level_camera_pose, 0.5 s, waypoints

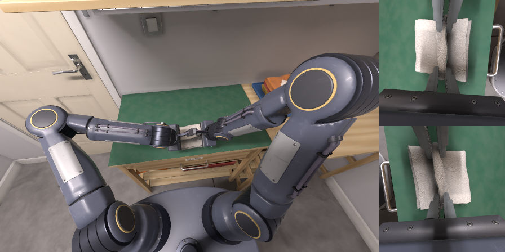R 48 609 372, -35 85 38, -10 -44 89, 7. L -43 607 358, 24 85 46, 10 45 -89, 12. Base. Head -7 54. Camera 1451, 0 81 58, 100 0 0
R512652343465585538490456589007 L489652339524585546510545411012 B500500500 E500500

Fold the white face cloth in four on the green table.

R513654342465584541490453588005 L489654338524585548510547412005
